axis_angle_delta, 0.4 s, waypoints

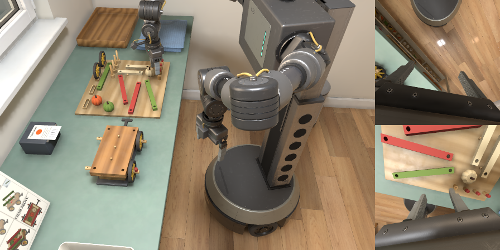R 500 -260 893, 0 0 -100, 22 -97 0, 55. L 364 297 941, 0 0 -100, -41 91 0, 110. Base. Camera 559 963 1761, -12 -68 -72, -98 18 0

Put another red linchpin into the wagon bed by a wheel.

right position: -3.2 -10.9 -3.0; rotation: 0.01 0.00 -1.00 25.3; gripper: 3.2
left position: 0.0 0.0 0.0
base: 0.0 0.0 0.0
